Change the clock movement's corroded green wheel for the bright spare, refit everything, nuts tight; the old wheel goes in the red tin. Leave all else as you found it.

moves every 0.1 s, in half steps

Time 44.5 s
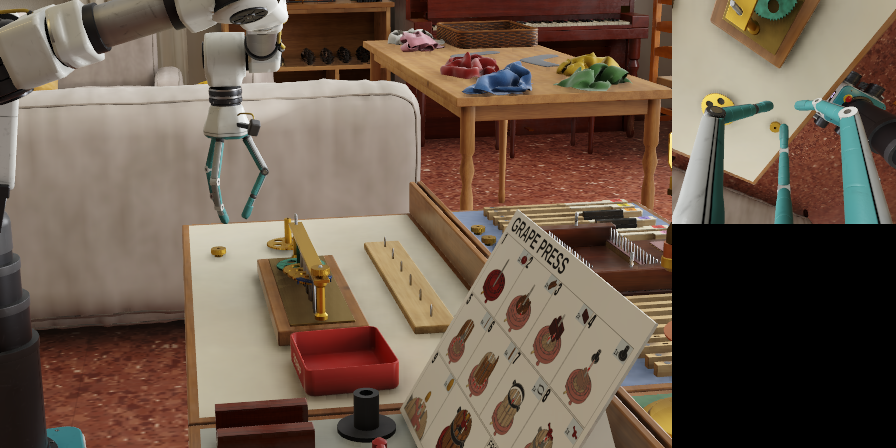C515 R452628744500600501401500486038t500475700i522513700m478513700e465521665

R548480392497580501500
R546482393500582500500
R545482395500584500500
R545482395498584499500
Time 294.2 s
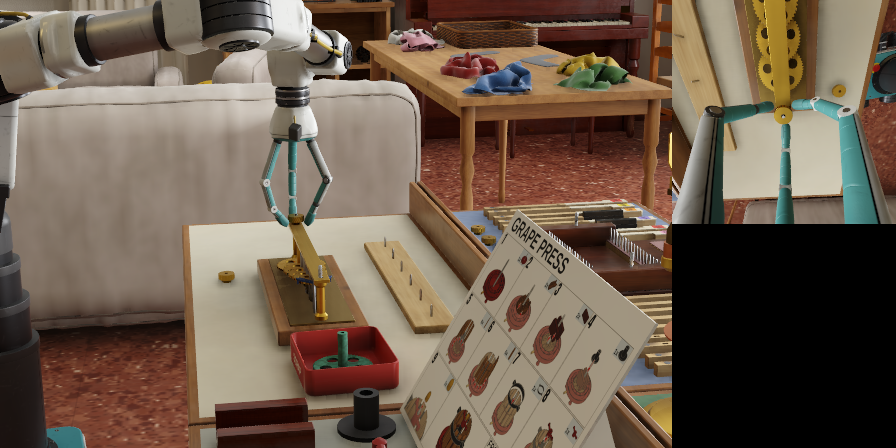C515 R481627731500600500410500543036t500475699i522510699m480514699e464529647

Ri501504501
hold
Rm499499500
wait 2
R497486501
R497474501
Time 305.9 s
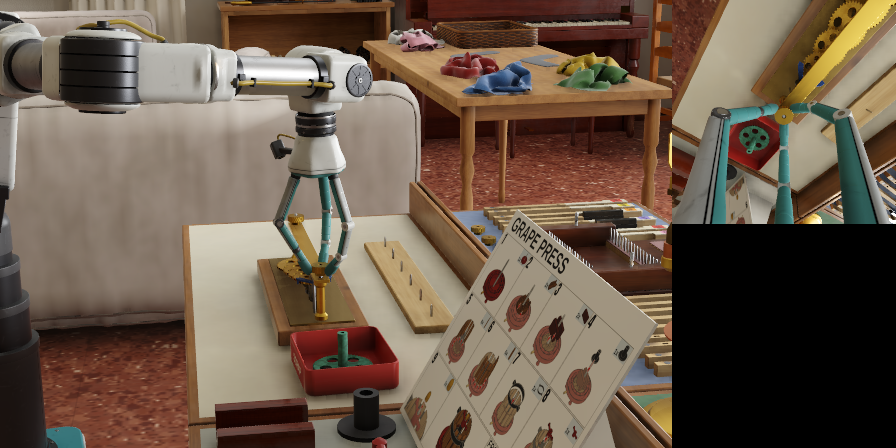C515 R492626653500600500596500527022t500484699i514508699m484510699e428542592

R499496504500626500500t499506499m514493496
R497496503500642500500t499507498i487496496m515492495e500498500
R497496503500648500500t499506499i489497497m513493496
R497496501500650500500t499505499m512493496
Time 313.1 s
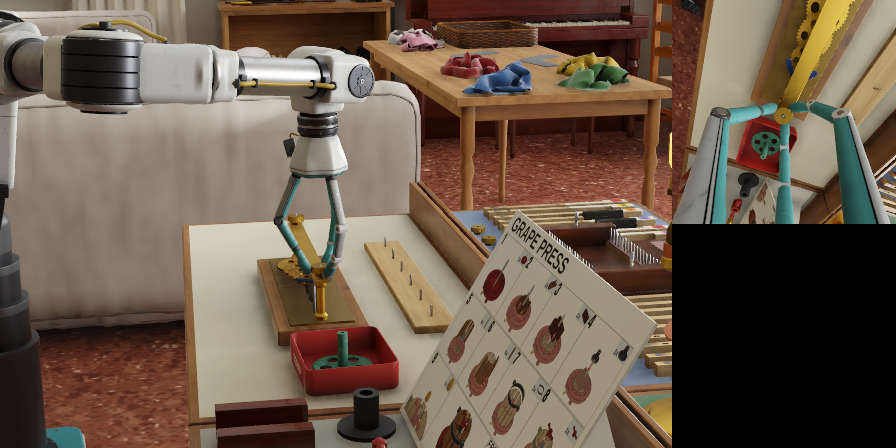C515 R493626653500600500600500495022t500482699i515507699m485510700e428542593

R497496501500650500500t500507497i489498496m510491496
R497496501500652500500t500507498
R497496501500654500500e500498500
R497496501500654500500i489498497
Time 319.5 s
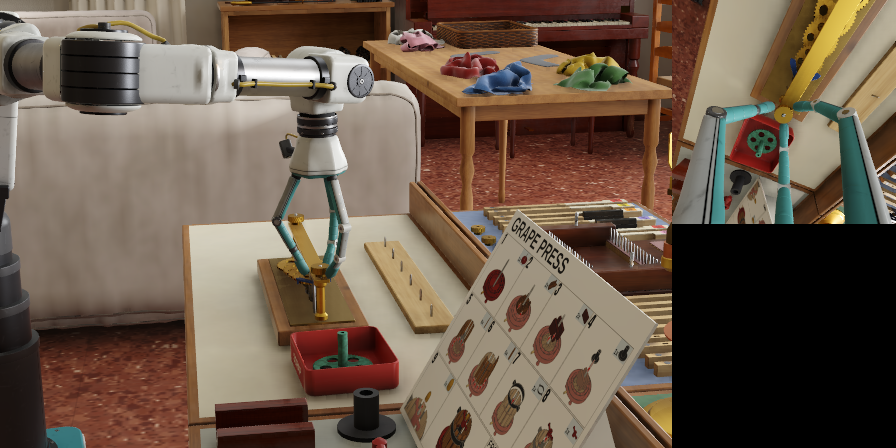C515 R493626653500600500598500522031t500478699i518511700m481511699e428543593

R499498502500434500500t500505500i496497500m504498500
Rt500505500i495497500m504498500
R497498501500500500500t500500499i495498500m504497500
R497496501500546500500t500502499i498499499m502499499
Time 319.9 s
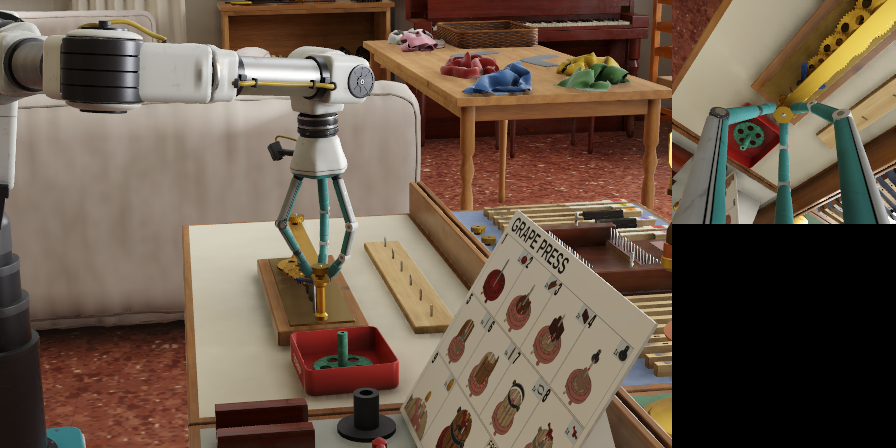C515 R493626653500600500592500538025t500480699i515508700m484509700e428542593

R497498501500592500500t500506498i494496497m507497497
R497498501500626500500t500511497i489494495m511494495
R497496501500644500500t500513497i485493495m513491495e502498501
R497496503500650500500
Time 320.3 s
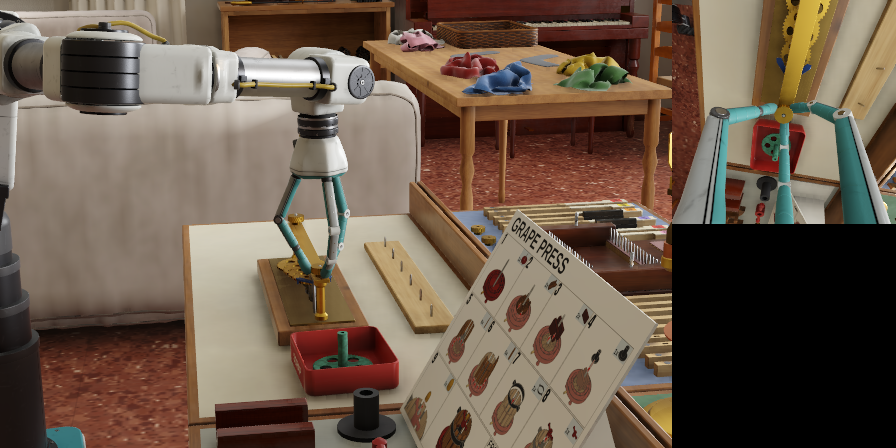C515 R493626653500600500597500475022t500482699i515508699m485509699e428543593

R499496504500652500500t500511497
R499496504500652500500i486492495
R497496501500654500500m514491495e500498500
R497496501500654500500
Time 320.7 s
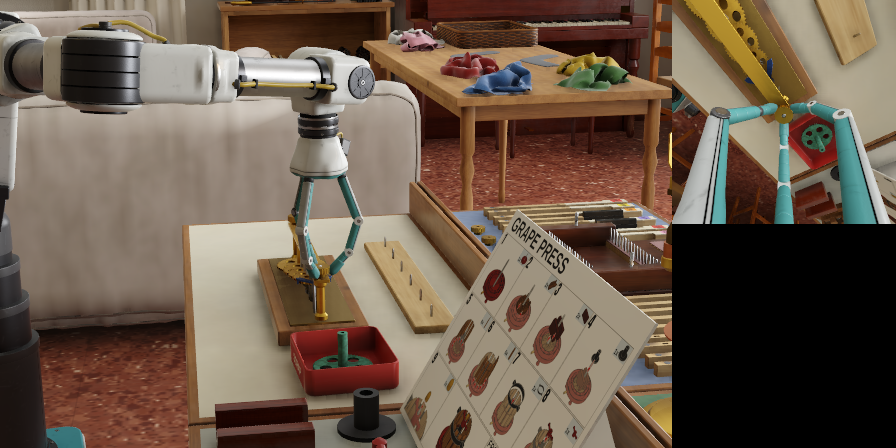C515 R493626653500600500547500412022t500482699i514509699m485509699e428542593

R497496501498654499500
R499496504498652499500
R499496504498652499500e502498501
R499496504500652500500
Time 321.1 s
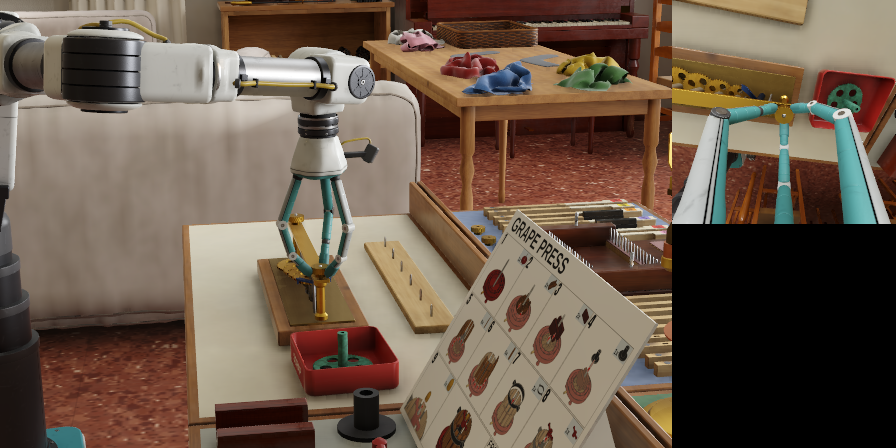C515 R493626653500600500468500405022t500483699i514509699m485509699e428542593

R499496502501654498500
R497496501500654500500
R497496501500654500500e500498500
R499496502500654500500
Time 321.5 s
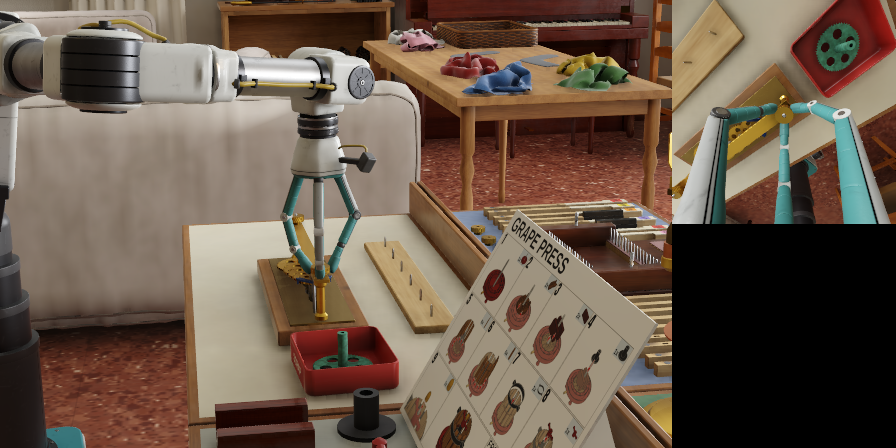C515 R493626653500600500409500460022t500483699i515509699m485510699e428542593

R499496504498654499500
R499496504498654499500
R499496504500652500500e502498501
R497496501500652500500
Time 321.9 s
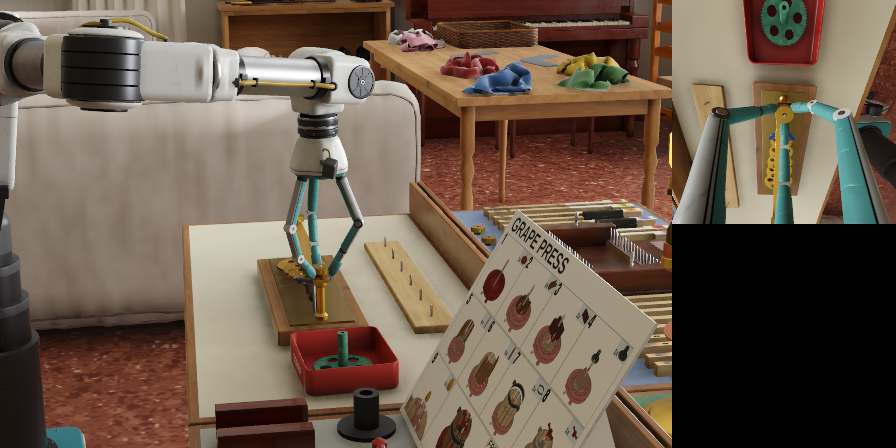C515 R493626653500600500408500540022t500483699i515508700m486509699e428542593

R497496501500652500500
R497496501500654500500
R497496501500654500500e500498500
R497496501500654500500
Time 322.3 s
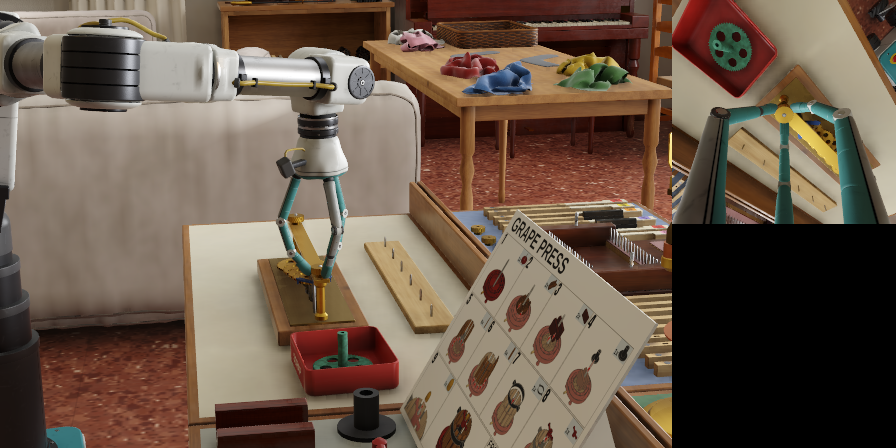C515 R493626653500600500467500594022t500483699i515508700m486509699e428542593

R497496501500654500500
R497496503500652500500t500510497i484492494m512491495
R497496503500646500500
R499496504500608500500e502498501
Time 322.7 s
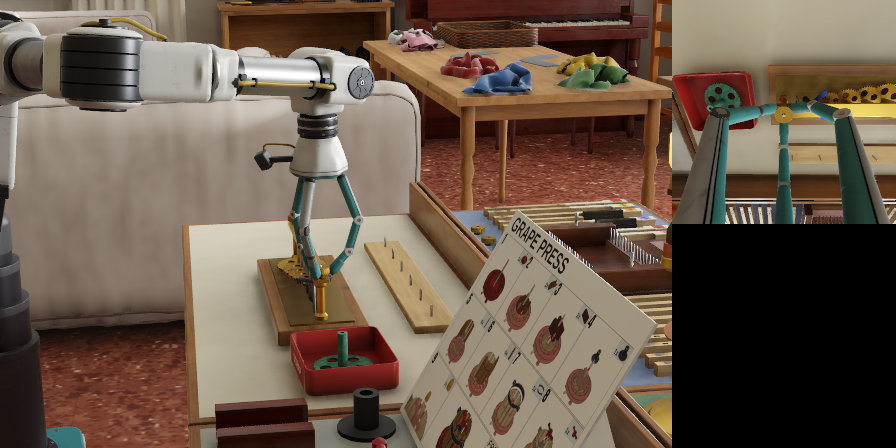C515 R493627653500600500545500589022t500482699i515508699m485508699e428541593

hold
hold
R497496501
hold
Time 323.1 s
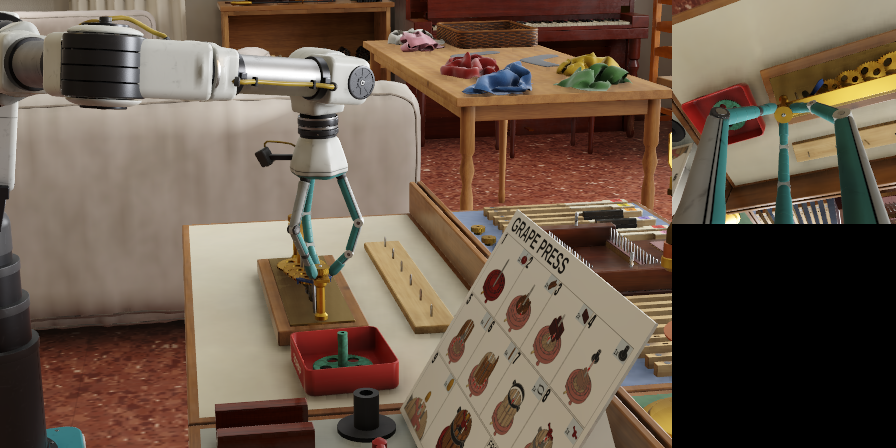C515 R493627653500600500560500580022t500482699i515508699m485508699e428541593

hold
R497496501500498500500t500508498i488494496m509494497
R497496501500494500500t500503499i496498499m503498499
R497496501500490500500t500499500i501500500m499500500
R497496501500480500500t500499500i501501500m499501500
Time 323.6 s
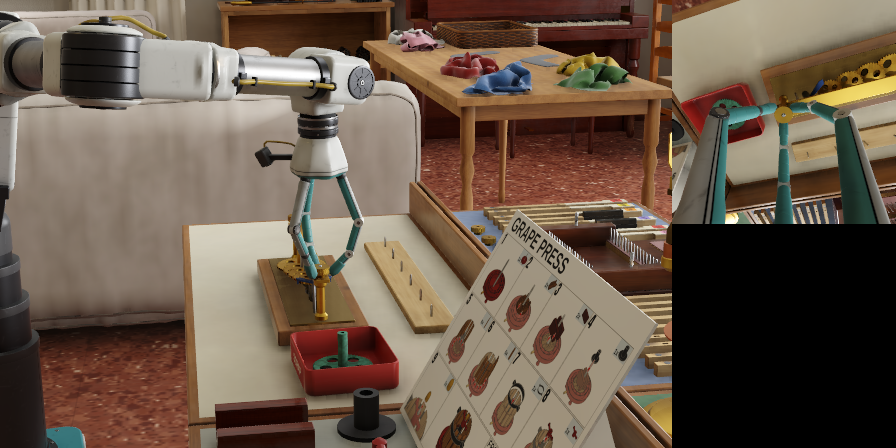C515 R493626653500600500559500581024t500481699i516508700m484509699e428541593

R497498501500446500500t500498500i502501500m499501500
R497498501498406499500t500498500m499501500
R497498501498374499500t500497500i503501500m498501500
R497498501500358500500t500499500i503502500m497502500e502500501
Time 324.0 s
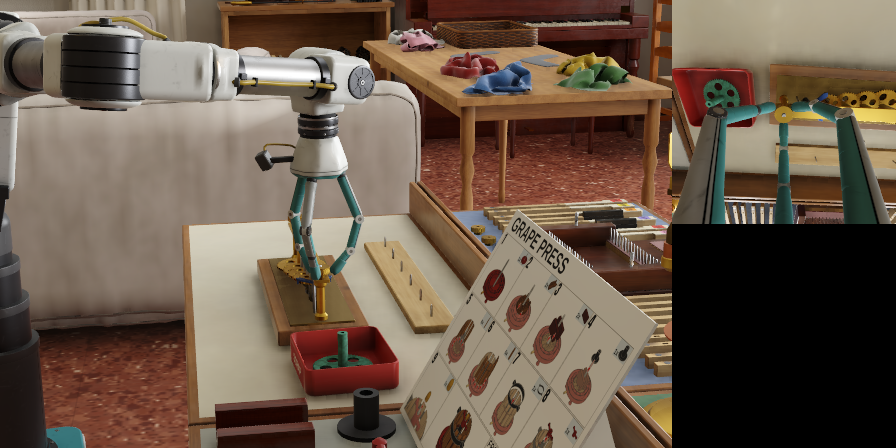C515 R493627653500600500522500597029t500478699i518510700m482510700e428541593

R497496501500352500500m498501500
R497496501500350500500t500499500m499501500
R497496501500350500500t500499500
R497498501500350500500e500500500
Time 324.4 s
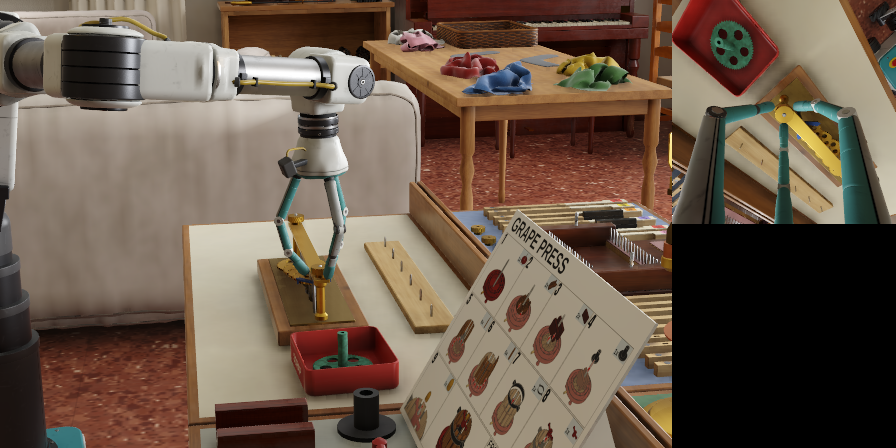C515 R493626653500600500446500584033t500477699i520511700m480511700e428541593

R497498501500350500500
R497498501500348500500
R497498503500348500500
R497498501500348500500
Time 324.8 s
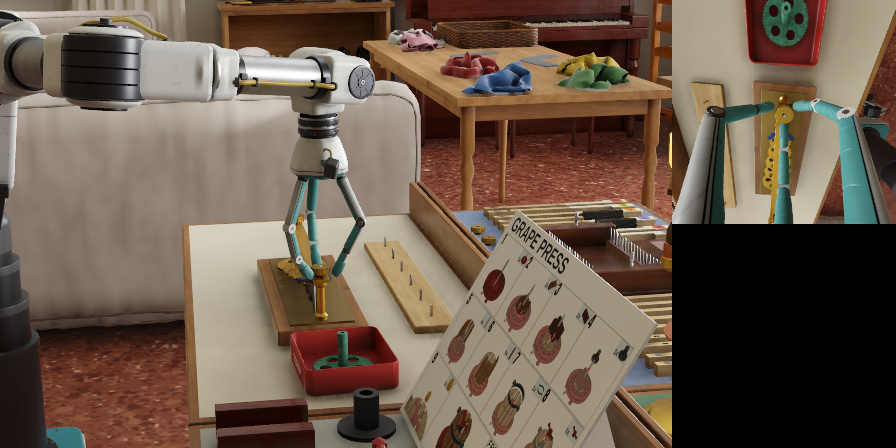C515 R493627653500600500402500518034t500477699i520511700m480511700e428542593

R497496501501350498500e497500497
R497496501501350498500
R497496501500350500500
R497496501500350500500
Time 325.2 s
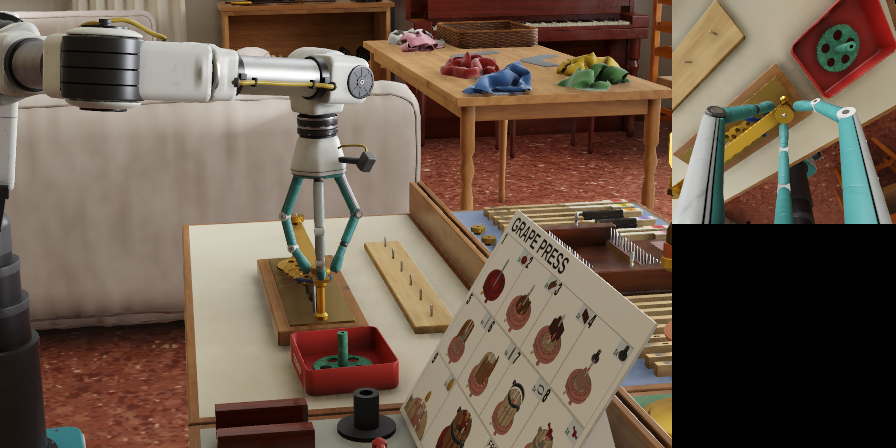C515 R493626653500600500419500441034t500477699i520511700m480511700e428542593

R497498501500348500500
R497498501500348500500e500500500
R497498501500348500500
R497496501500350500500
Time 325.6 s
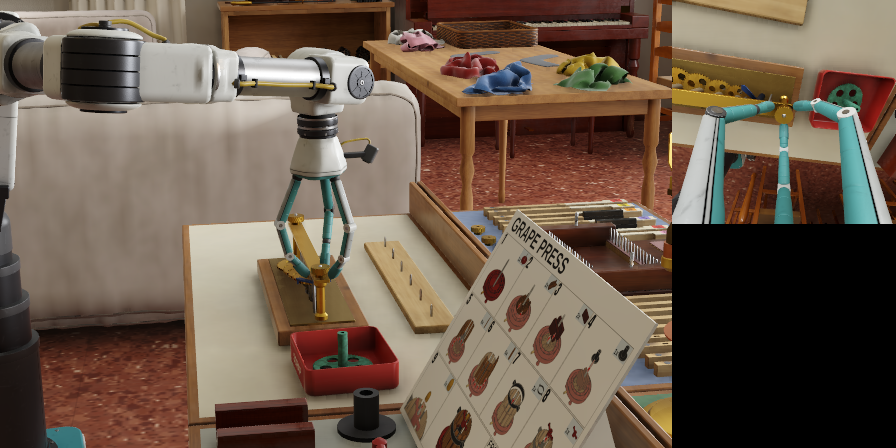C515 R493627653500600500487500401034t500477699i520511700m480511700e428542593

R497496501500350500500
R497496501500350500500
R497498501500350500500e502500501
R497498501500350500500
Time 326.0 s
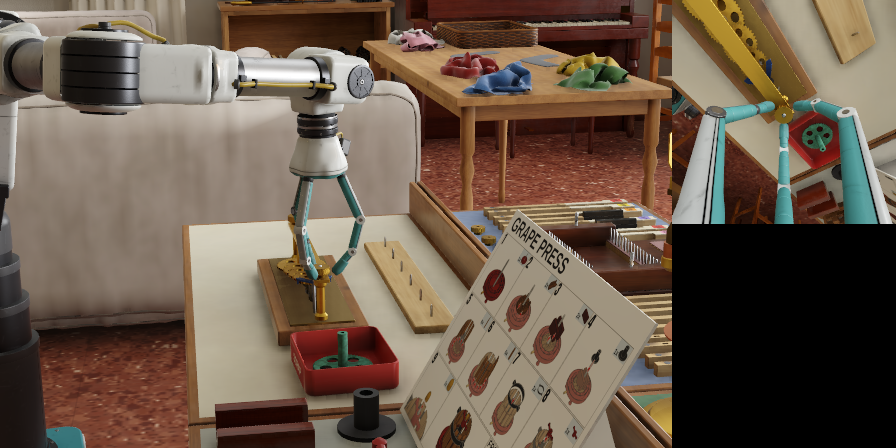C515 R493626653500600500563500422034t500477699i520511700m480511700e428542593

R497498501500348500500
R497496501500348500500
R497496501500348500500e500500500
R497496501500356500500t500503500i497498500m503499500
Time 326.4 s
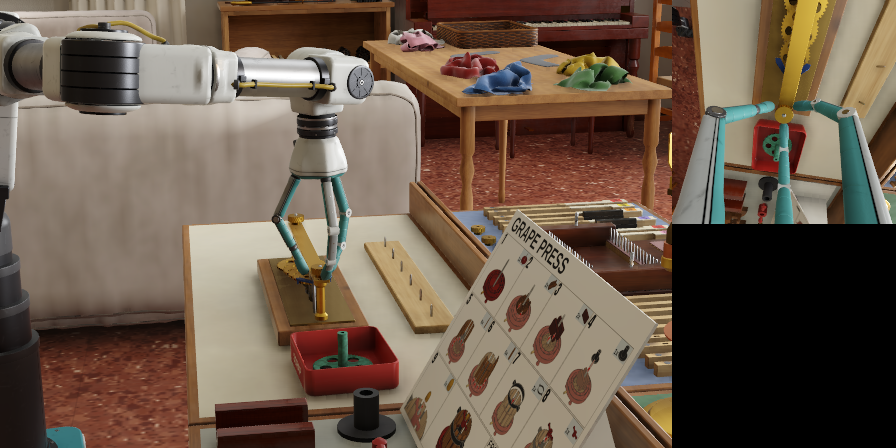C515 R493627653500600500600500493034t500477699i520511700m480511700e428543593

R499496502500392500500t500505500i495497500m505498500
R497498501500434500500t500505500i495497500m504497500
Rt500505500i495497500m504497500
R497498501500500500500t500501499i498499499m501499499
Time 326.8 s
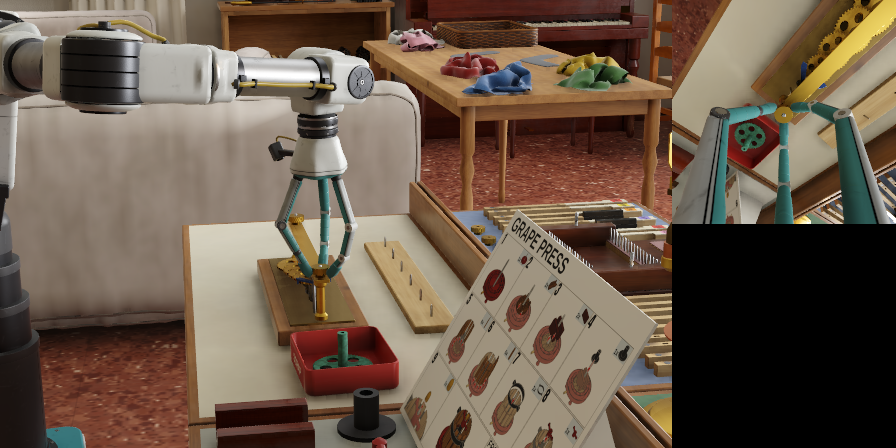C515 R493626653500600500592500539024t500481700i516509700m484509700e428542593

R497498501500546500500t500505498i493496497m507497497
R497498501500592500500t500509497i488492495m512494495
R497496501500628500500t500511497i486491495m514492495e502498501
R497496503500644500500m513491496
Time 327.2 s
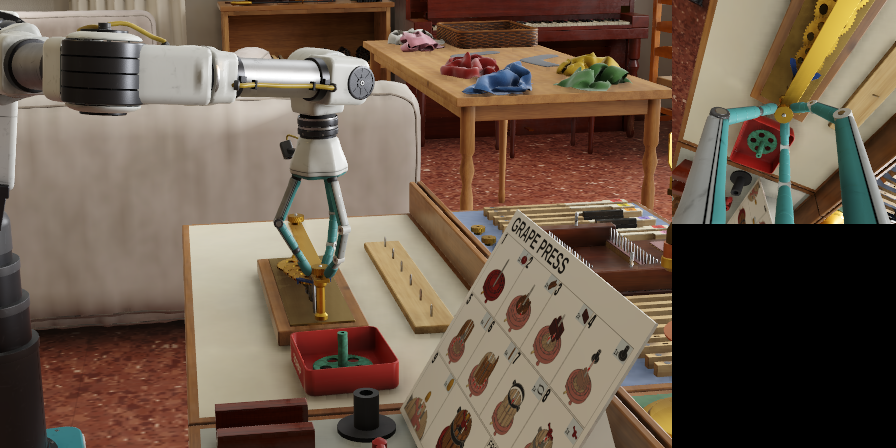C515 R493627653500600500600500503022t500482699i515508699m486510699e428543593

R497496503500650500500i485492495
R497496503500652500500m512490496
R497496503500652500500i486492495e500498500
R497496503500652500500
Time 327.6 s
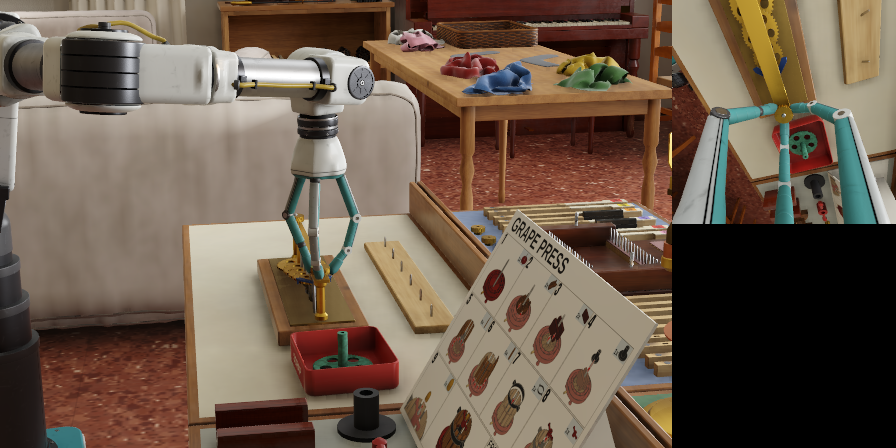C515 R493627653500600500571500430022t500483699i514509699m485510699e428542593

R497496503500654500500
R497496503500654500500
R497496501500654500500e500498500
R499496502500652500500
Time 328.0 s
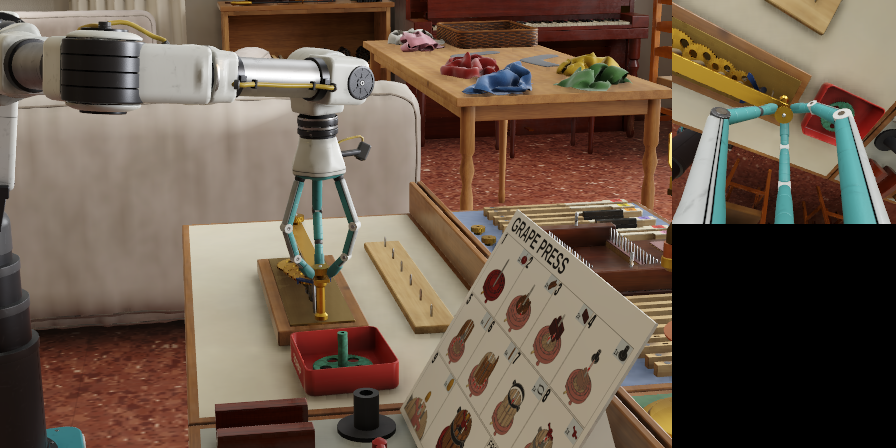C515 R493627653500600500497500400022t500483699i514509699m485510699e428542593

R499496504498652499500
R499498504498654499500
R499496504498654499500
R499496502500654500500e502498501
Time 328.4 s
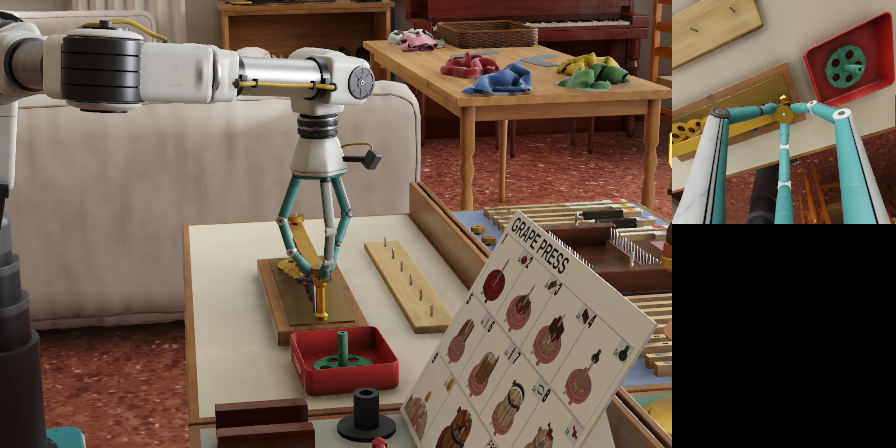C515 R493627653500600500424500434022t500483699i514509699m485510699e428542593

R499496502501654498500
R499496502501654498500
R499496502500652500500
R499496502500652500500m512489495e502498501
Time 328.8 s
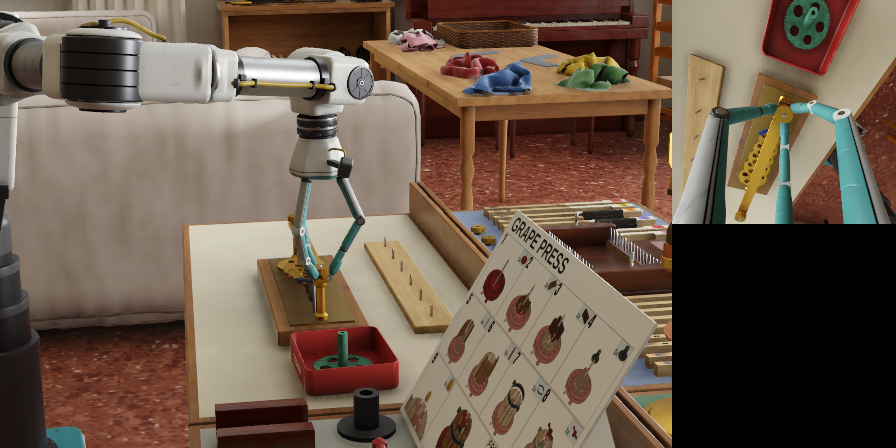C515 R493627653500600500401500511022t500483699i515509700m486510699e428542593

R499498502500652500500
R499496502498654499500
R499496502498654499500
R499496502500654500500e500498500
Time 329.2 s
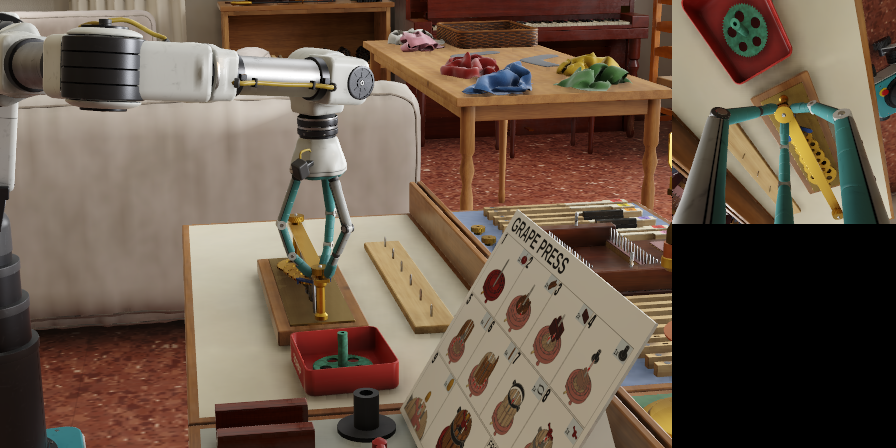C515 R493627653500600500440500580022t500483699i515508700m486509699e428542593

R499498502500654500500
R497496501500654500500
R497498501500652500500
R497496501500644500500e502496501
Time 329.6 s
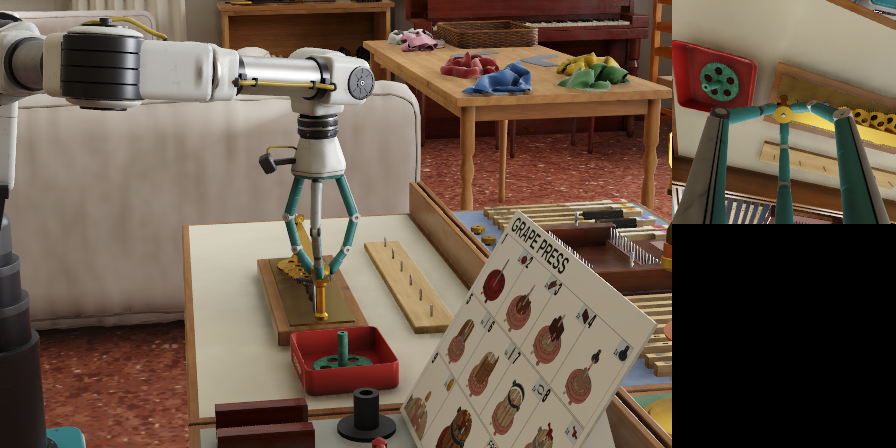C515 R493627653500600500519500598022t500482699i515508699m486509699e428541593

R497496501500608500500
hold
hold
Rt500507498i491494497m508492497
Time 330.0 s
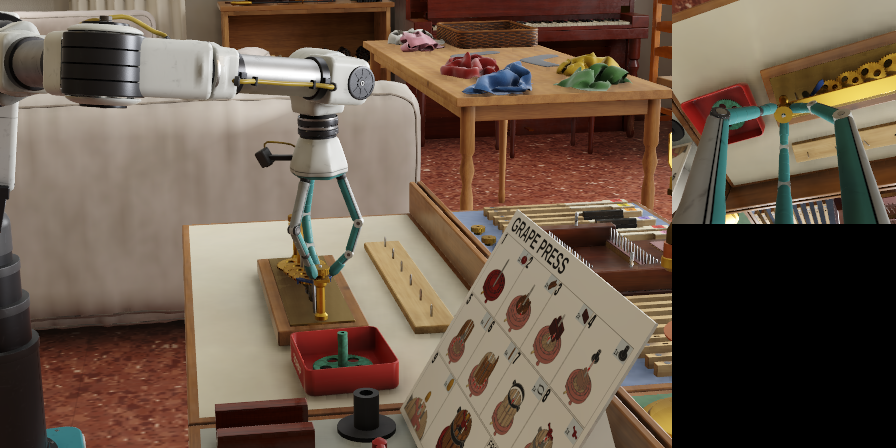C515 R493627653500600500560500580022t500482699i514508699m485509699e428541593

hold
hold
R497498501500498500500t500506498i493495497m506494497
R497498501500494500500t500502499i498498499m502498499
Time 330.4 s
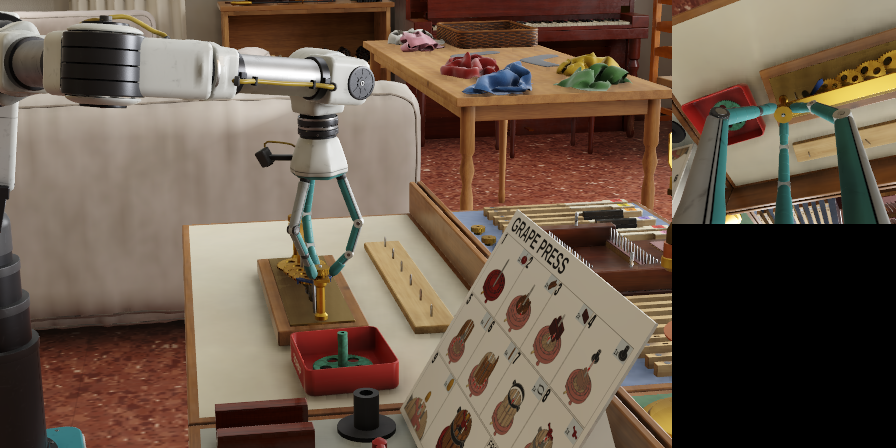C515 R493627653500600500561500579023t500481699i515508700m485509699e428541593

R497498501500490500500t500499500i501500500m499500500
R498496499500480500500t500499500i501501500m499501500
R498496499500446500500t500498500i501501500m499501500
R497496501500406500500t500498500i502501500m498501500
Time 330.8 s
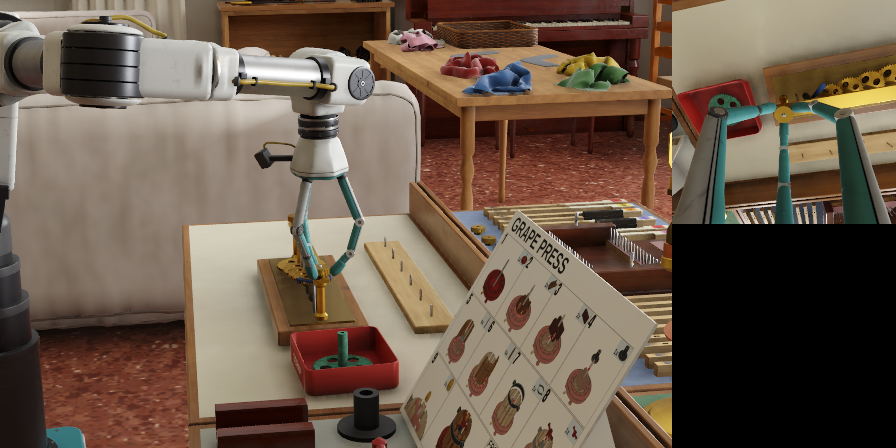C515 R493627653500600500547500588027t500479699i517510700m483510699e428541593

R497498501498374499500t500497500i503501500m497502500
R497498501498358499500t500499500i503501500
R497498501500352500500t500499500m498501500e502500501
R497496501500352500500
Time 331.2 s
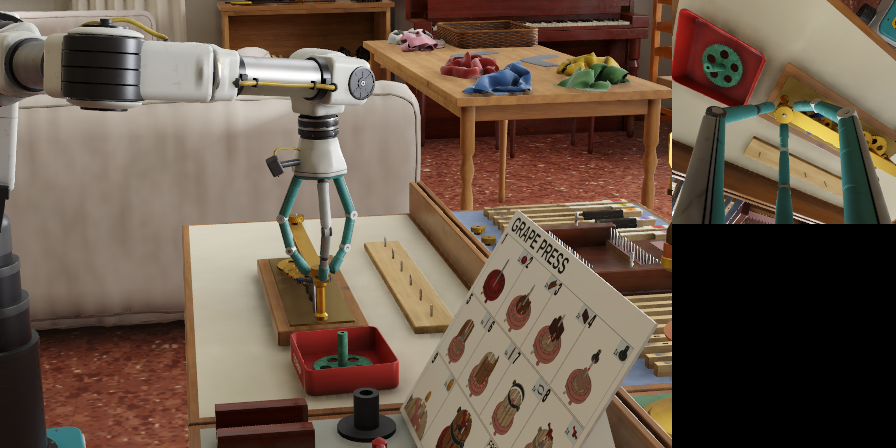C515 R493627653499600500474500597033t500477699i520511700m480512700e428542593

R497496501500350500500
R497496501500350500500
R497498501500350500500
R497498501500350500500e500500500
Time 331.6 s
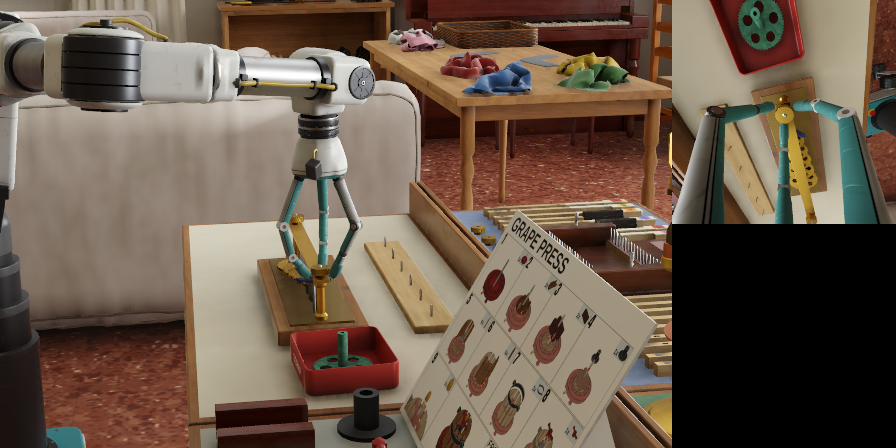C515 R493627653500600500412500548033t500477699i520511700m480512700e428542593

R497498501500350500500
R497496503500350500500
R497498503500350500500
R497498501500350500500e497502497
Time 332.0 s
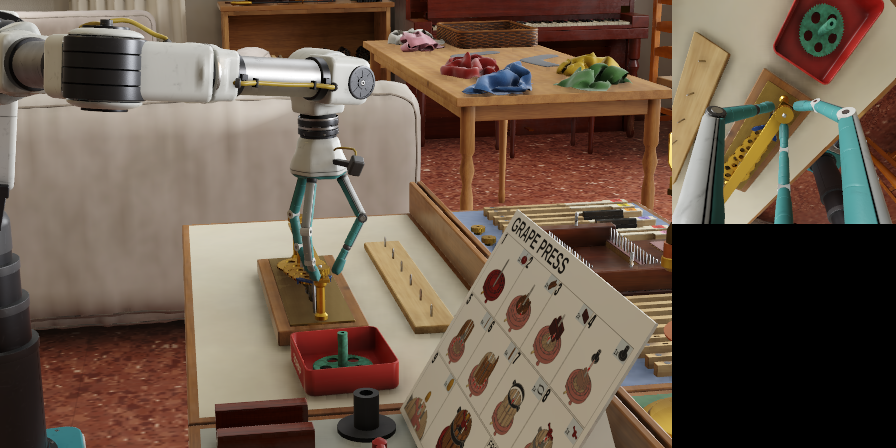C515 R493627653500600500405500470033t500477699i520511700m480512700e428542593

R497496501500350500500
R497496501500350500500
R497496501502350501500
R497498501502350501500e497500497
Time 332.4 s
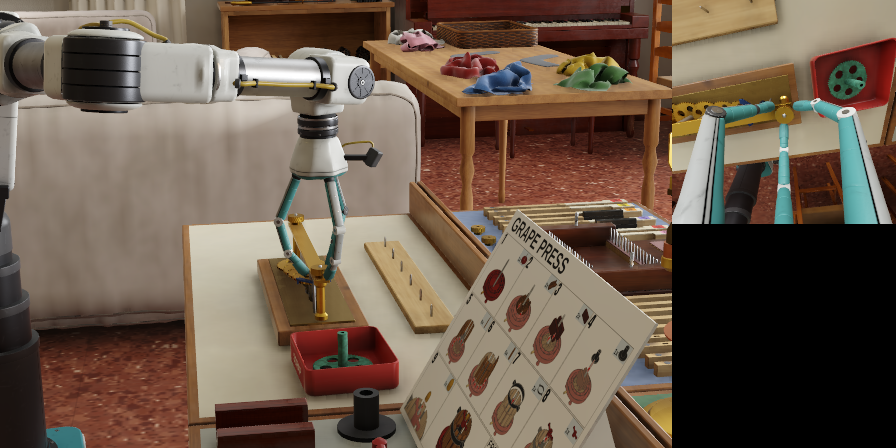C515 R493627653500600500456500410033t500477699i520511700m480512700e428542593

R497498501500350500500
R497496501501350498500
R497496501500348500500
R497496501500350500500
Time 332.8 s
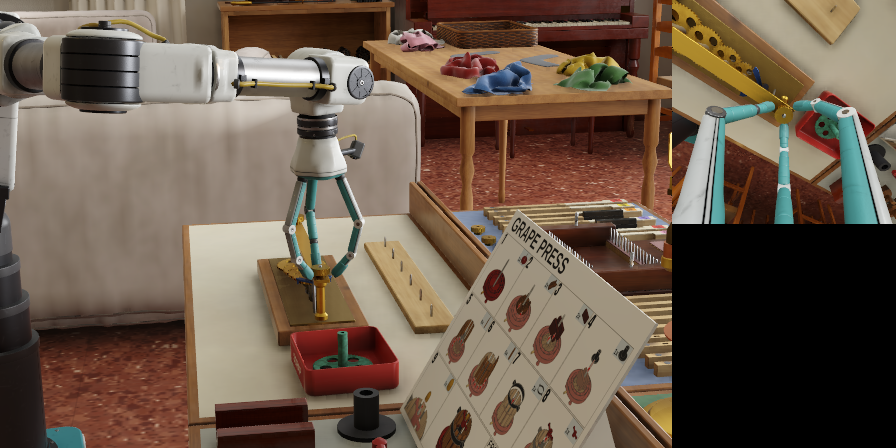C515 R493627653500600500535500406033t500477699i520511700m480512700e428542593

R497498501500350500500e500500500
R497498501500350500500
R497496501500350500500
R497498501500350500500
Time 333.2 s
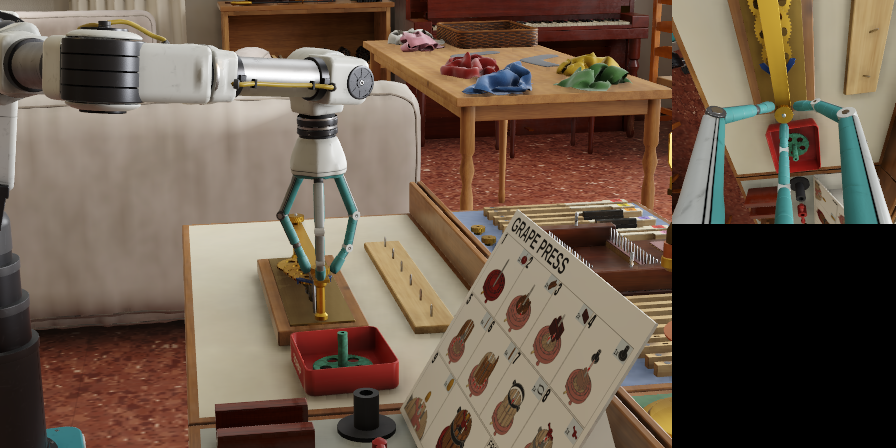C515 R493627653500600500592500460033t500477699i520511700m480512700e428542593

R497498501500350500500e502500501
R497498501500356500500t500502501i497498500m503498500
R497496501500390500500t500504501i495497500m504497500
R497496501500432500500t500505500i495497500m504497500
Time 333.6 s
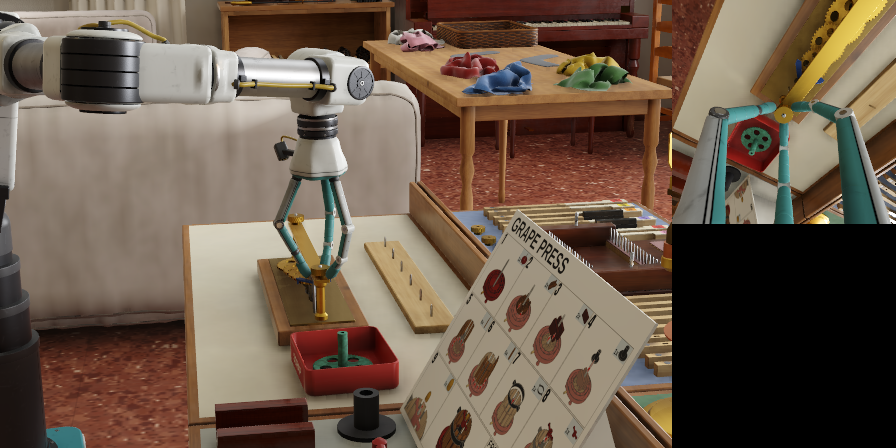C515 R493627653500600500595500530026t500480700i517509700m483509700e428542593

R497496501500470500500t500506500i495497500m505498500
R497498501500500500500t500502499i499500499m505498500
R497498501500544500500t500503499i495497498m504498499
R497498501500588500500t500508497i490493496m509495496
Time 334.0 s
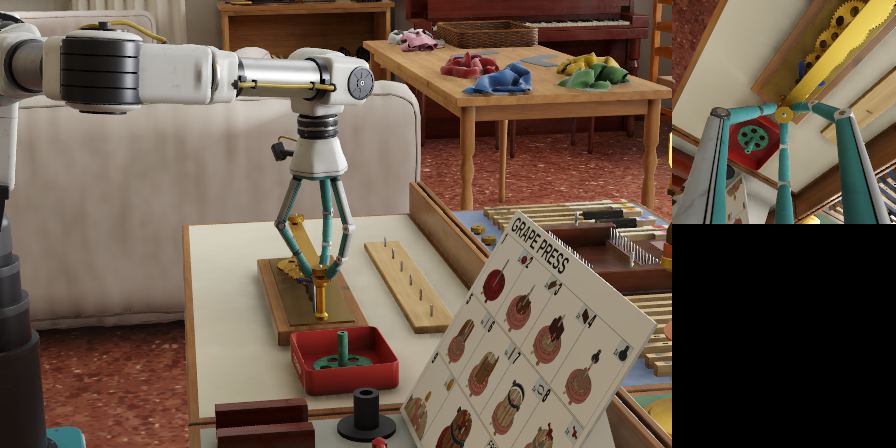C515 R493627653500600500597500526024t500482700i516509700m485509700e428542593

R497498501500620500500t500509497i488493496m510494496
R497496501500634500500m508493496e500496500
R497496501500640500500m508492496
R499496502500642500500
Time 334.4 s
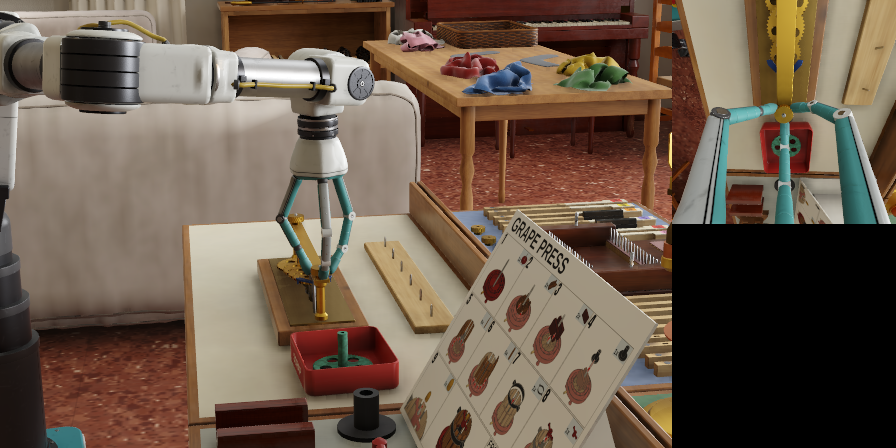C515 R493627653500600500590500457022t500482699i515509700m486509699e428542593

R497496503500642500500
R497496503500642500500
R497496503500644500500e500498500
R497496501500644500500
